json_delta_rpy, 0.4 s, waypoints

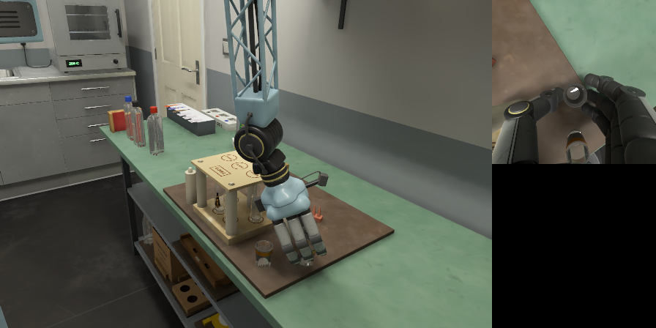R 438 -583 62, 18 -38 -91, -84 -54 6, 35, tips 0 -29 175, 30 26 178, 0 29 178, -30 26 177. Base. Camera -187 -835 550, 76 51 -40, 57 -82 2

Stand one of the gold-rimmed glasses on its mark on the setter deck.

{"arm": {"position": {"x": 0.4, "y": 0.4, "z": 15.7}, "grip": 0.13, "thumb": {"thumb_x": 0.0, "thumb_y": 4.7, "thumb_z": -0.7}, "index": {"index_x": 0.0, "index_y": -2.3, "index_z": -0.5}, "middle": {"middle_x": 0.0, "middle_y": -6.9, "middle_z": -0.9}, "ring": {"ring_x": 0.0, "ring_y": -2.0, "ring_z": 0.0}}}
